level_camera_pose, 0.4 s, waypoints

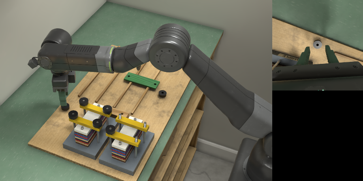R -220 941 1014, 0 100 0, -4 0 100, 43. Base. Camera 1008, 2 66 75, 100 -3 0
R445735503500600500496500600043 B500500500

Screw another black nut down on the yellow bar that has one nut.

R445736503500600500465500594043
